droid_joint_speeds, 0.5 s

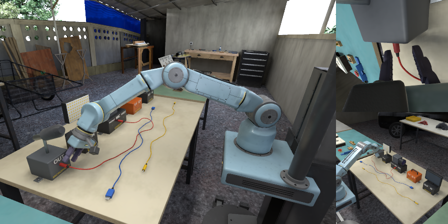R joints -18 66 17 58 10 32 2, 733 392 69, 31 55 -77, 4 -82 -57, 34. Torso joints 531. Base. Camera 242 806 508, 26 -88 -40, -95 -30 5

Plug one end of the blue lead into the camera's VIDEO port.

[0.04, -0.08, 0.11, 0.09, -0.30, 0.37, -0.53, 0.53, 0.000, 0.000, 0.000, 0.000]
